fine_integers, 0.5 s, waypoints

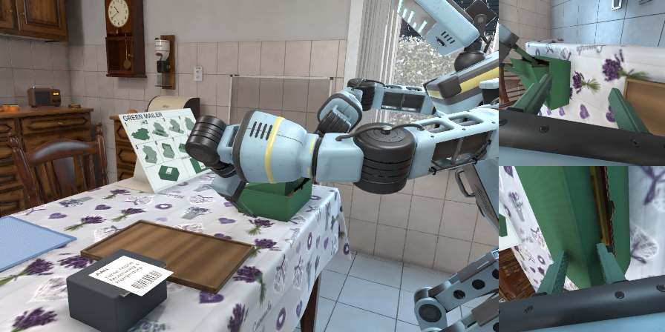R 568 77 111, 58 -5 -81, -81 6 -59, 43. L 578 348 141, -25 -69 -68, 21 65 -73, 82. Base. Camera 334 1073 394, 33 -91 -24, -94 -35 3
56752,7655,11057,-17967,19471,-6340,4295,57817,34820,14145,-4473,-27210,11792,8160,0,0,0

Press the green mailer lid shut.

56245,7626,11362,-17915,19457,-6439,6984,57788,37487,13869,-6846,-27877,10465,4160,3,-5,-1
